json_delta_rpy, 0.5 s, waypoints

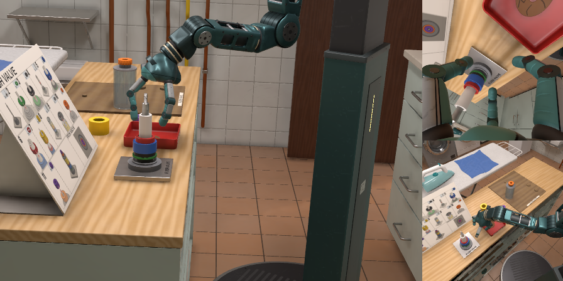R 275 369 100, -1 32 -95, -86 -48 -15, 76, tips 0 -46 152, 40 23 153, -40 23 153. Base. Camera -610 1795 618, 43 -84 -32, -88 -46 4

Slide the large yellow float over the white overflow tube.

{"arm": {"position": {"x": 178.9, "y": -59.7, "z": -24.6}, "rotation": {"roll": -15.1, "pitch": -0.2, "yaw": -24.3}, "thumb": {"thumb_x": 0.0, "thumb_y": 0.4, "thumb_z": 0.0}, "index": {"index_x": -0.4, "index_y": 0.4, "index_z": 0.0}, "middle": {"middle_x": 0.1, "middle_y": -0.5, "middle_z": 0.0}}}
